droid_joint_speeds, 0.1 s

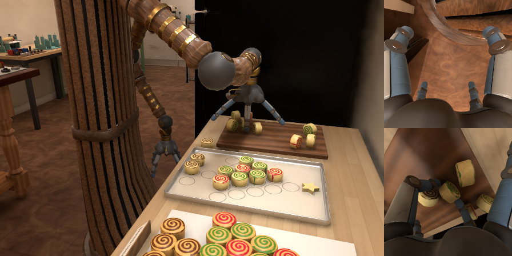R joints 27 56 -102 106 54 -89 -8, 512 33 929, 0 0 -100, -1 100 0, 58, tips 0 -38 179, 146 0 157, 0 39 179, -146 0 158. L joints -32 -43 5 84 6 -41 86, 65 298 524, -1 0 -100, -47 -88 0, 195, tips 0 110 179, 110 0 179, 0 -110 179, -110 0 179. Torso joints 523. Base. Camera 540 -1284 1442, -19 91 -38, 98 20 0

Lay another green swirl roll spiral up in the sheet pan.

[0.00, 0.00, 0.00, 0.00, 0.00, 0.00, 0.00, 0.71, 0.000, 0.030, 0.000, 0.000, 0.000, 0.000, 0.000, -0.031, 0.000, 0.000, 0.000, 0.000, 0.00, 0.00, 0.00, 0.00, 0.00, 0.00, 0.00, 0.00, 0.000, 0.000, 0.000, 0.000, 0.000, 0.000, 0.000, 0.000, 0.000, 0.000, 0.000, 0.000, 0.000, 0.000, 0.000, 0.00]
